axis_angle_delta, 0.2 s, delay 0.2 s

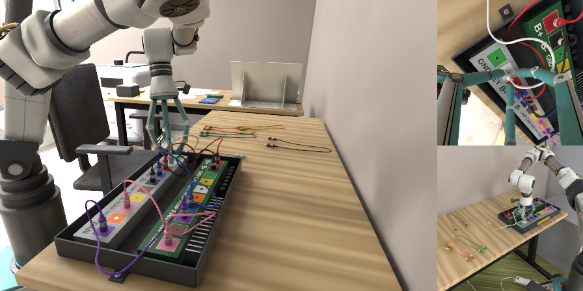R 384 -236 71, 0 -28 -96, -20 -94 28, 23, tips 0 -18 200, 16 9 200, -16 9 200. Base. Camera 187 -887 346, 44 82 -36, 89 -46 2

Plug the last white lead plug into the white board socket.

position: 3.6 1.2 5.1; rotation: -0.10 -0.49 -0.86 23.4; gripper: 2.3; thumb: 0.0 0.0 0.0; index: 0.1 0.0 0.0; middle: 0.0 -0.1 0.0
base: 0.0 0.0 0.0
